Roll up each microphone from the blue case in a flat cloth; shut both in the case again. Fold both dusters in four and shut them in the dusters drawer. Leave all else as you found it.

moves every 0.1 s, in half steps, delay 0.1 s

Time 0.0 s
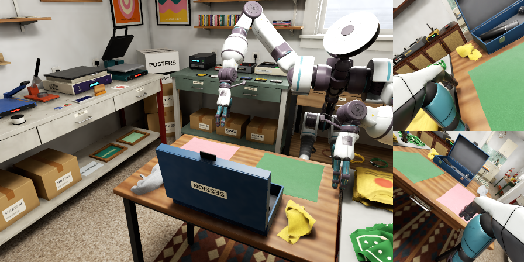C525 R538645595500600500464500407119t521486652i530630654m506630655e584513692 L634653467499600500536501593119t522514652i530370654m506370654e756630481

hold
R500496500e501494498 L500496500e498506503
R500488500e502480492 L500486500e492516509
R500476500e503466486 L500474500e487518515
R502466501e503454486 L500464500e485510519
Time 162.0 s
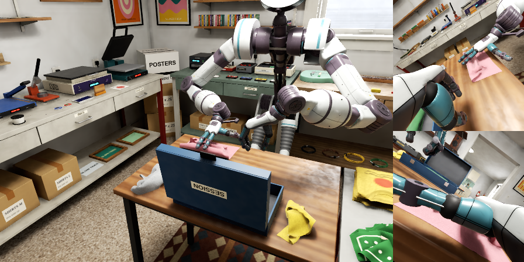C525 R516673553480590461458456420119t654502540i537669629m506686629e489626701 L560635497500600501596500471040t522472653i530412655m506411655e688613516

R500510500
R500510500i500503496
R500510500500498500500i500503496
R501510502i500503496
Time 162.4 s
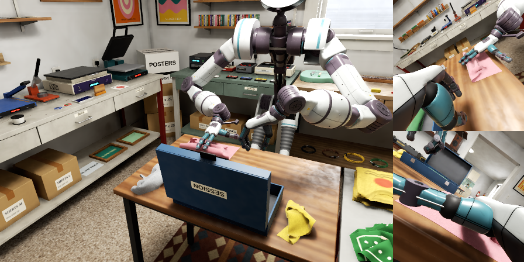C525 R516674553480590461458456421119t654502540i537673625m506686629e490627701 L560635497500600501596500471040t522472653i530412655m506411655e688613516

R500500500i501503496
Ri502503496
hold
R498500501i501503496
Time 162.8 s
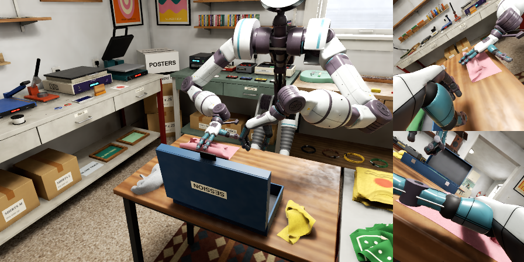C525 R516674553480590460459456420119t654502540i537674624m506686629e490627702 L560635497500600501596500471040t522472653i530412655m506411655e688613516

Ri500503496
hold
Ri500503496
R500502500
R500504500502500499500
R501508502
Ri500503496
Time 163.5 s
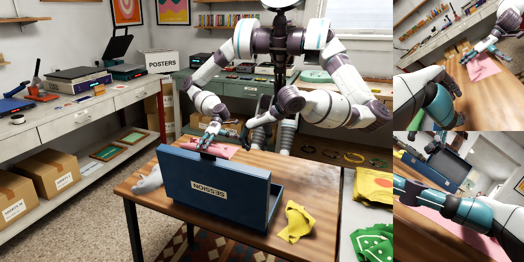C525 R516674553480590461459456420119t654502540i537674623m506686629e490626702 L560635497500600501596500471040t522472653i530412655m506411655e688613516

R500504500i500503496
Ri500503496
hold
hold
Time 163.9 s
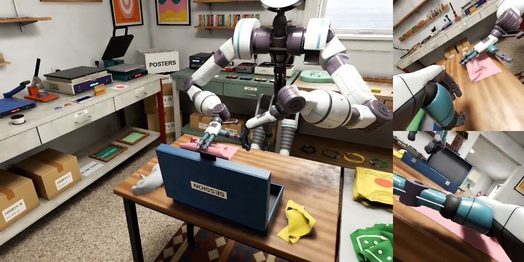C525 R516674553480590461459456420119t654502540i537676622m506686629e490626702 L560635497500600501596500471040t522472653i530412655m506411655e688613516

Ri500503496
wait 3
R499502498
R497504495
R495506491
R493506486
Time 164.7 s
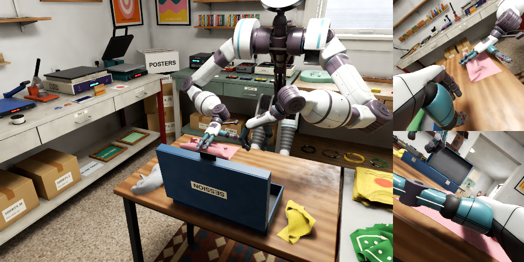C525 R515675553480590461459456420119t654502540i537677620m506686629e490627701 L560635497500600501596500471040t522472653i530412655m506411655e688613516

R492504484
R491504482
R491502482
R490502480
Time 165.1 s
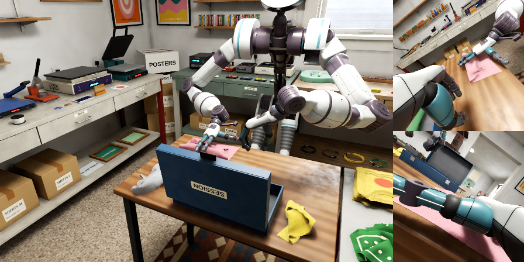C525 R514676550480590461459456420119t654502540i537678619m506686629e490628699 L560635497500600501596500471040t522472653i530412655m506411655e688613516

R490504480i501502498
R490504480
R491502482i500501499
R491502482i500498502
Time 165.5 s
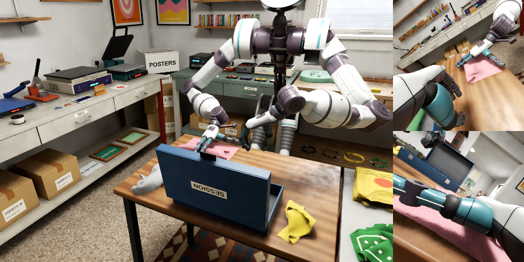C525 R512676546480590461459457420119t654502540i538679618m506686629e490629696 L560635497500600501596500471040t522472653i530412655m506411655e688613516

R491502482
R491504482i500501499
R491506482500502500500
R491506482
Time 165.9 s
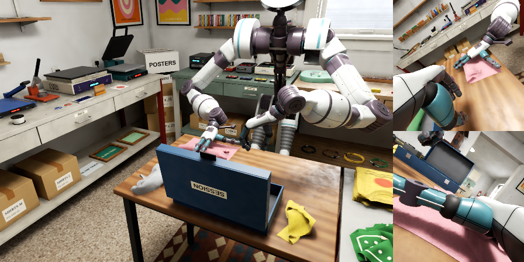C525 R510676543480590461459456420119t654502540i537676621m506686629e490630693 L560635497500600501596500471040t522472653i530412655m506411655e688613516

R489502483i500500499
R489502483
R491502482
R491506482i500503496
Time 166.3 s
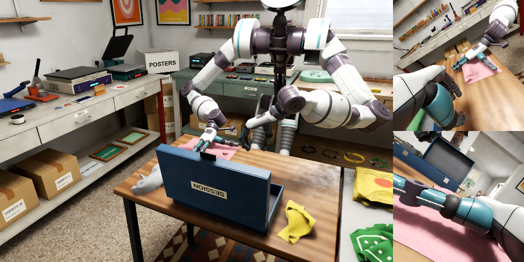C525 R508677539480590461458456420119t654502540i537677620m506686629e491632691 L560635497500600501596500471040t522472653i530412655m506411655e688613516

R492506484i500503496
R494504488
R495502491i501503496
Ri501503496
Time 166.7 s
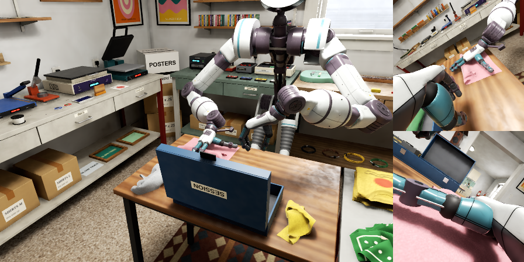C525 R507678536480590461458456420119t654502540i537677620m506686629e491633688 L560635497500600501596500471040t522472653i530412655m506411655e688613516

Ri501502497
hold
hold
hold
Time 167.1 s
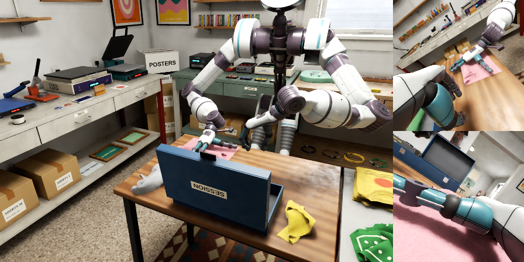C525 R506678535480590461458456420119t654502540i537677620m506686629e491633688 L560635497500600501596500471040t522472653i530412655m506411655e688613516

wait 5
R500504500
R500506500500498500500
Ri500503496
R500504500
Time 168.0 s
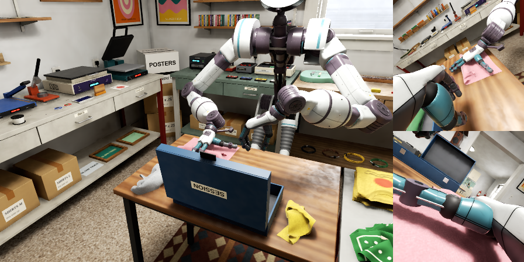C525 R506678535480590461459456420119t654502540i538677620m506686629e491633688 L560635497500600501596500471040t522472653i530412655m506411655e688613516

Ri500503496
Ri500503496
Ri500503496
Ri500501498
Ri500499502
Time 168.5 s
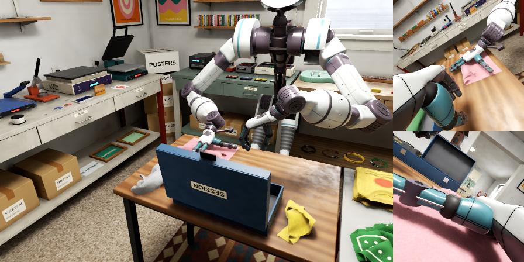C525 R506678535480590461459456420119t654502540i537681616m506686629e491633688 L560635497500600501596500471040t522472653i530412655m506411655e688613516

hold
hold
Ri500498503
Ri500497504
Ri500498502
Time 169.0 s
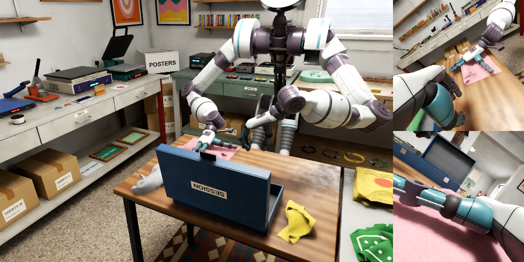C525 R506678535480590461459456420119t654502540i537679618m506686629e491633688 L560635497500600501596500471040t522472653i530412655m506411655e688613516

R501504502i501502497
R504504507i501503496
R506504511501500502500i501503496
R507502514i501503496
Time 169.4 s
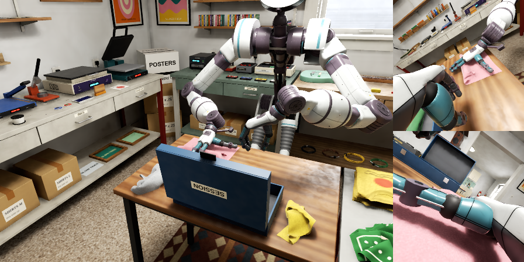C525 R507678536480590461459456420119t654502540i537678619m506686629e491633688 L560635497500600501596500471040t522472653i530412655m506411655e688613516

R508502516i501503496
R509502518
R509502518i499500500
R509502518i499498503
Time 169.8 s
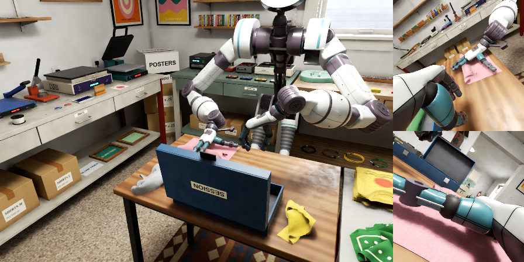C525 R508678539480590461459456420119t654502540i538681615m506686629e491632691 L560635497500600501596500471040t522472653i530412655m506411655e688613516

R509502518
R509502518
R508502516
R508504516
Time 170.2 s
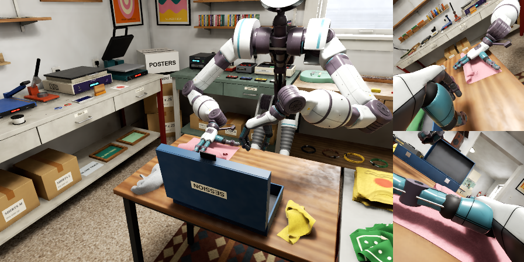C525 R510678542480590461459456420119t654502540i537680616m506686629e492632694 L560635497500600501596500471040t522472653i530412655m506411655e688613516

R509504518
R509502518
R509502518i501498502
R508504516
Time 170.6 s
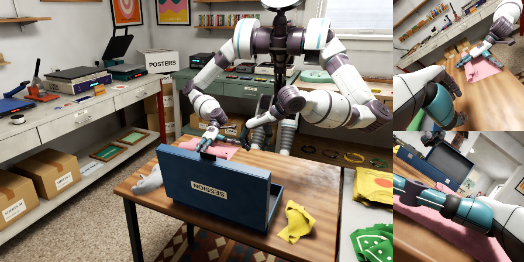C525 R512677546480590461459456420119t654502540i537680616m506686629e493631697 L560635497500600501596500471040t522472653i530412655m506411655e688613516

R508502516i500497503
R508500516i499496505
R509500518
R509502518
